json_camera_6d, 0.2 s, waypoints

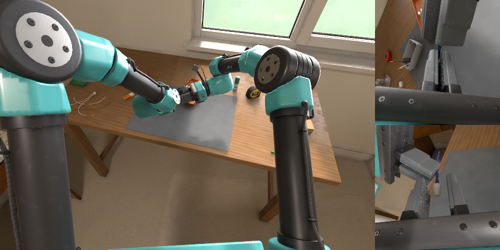R -26 -120 823, -95 32 3, -16 -55 82, 28. L -66 -105 808, 35 -20 91, 31 95 9, 4. Camera 696, 0 -66 -75
{"right": {"position": [-0.026, -0.120, 0.823], "rotation": [-0.280, -0.768, -0.576, -0.158, -0.555, 0.817], "gripper": 0.028}, "left": {"position": [-0.066, -0.105, 0.808], "rotation": [0.884, -0.248, -0.397, 0.307, 0.947, 0.093], "gripper": 0.004}}

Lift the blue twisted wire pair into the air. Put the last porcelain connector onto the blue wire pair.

{"right": {"position": [-0.026, -0.121, 0.822], "rotation": [-0.239, -0.664, -0.709, -0.209, -0.678, 0.705], "gripper": 0.022}, "left": {"position": [-0.066, -0.105, 0.809], "rotation": [0.884, -0.246, -0.397, 0.307, 0.947, 0.095], "gripper": 0.000}}
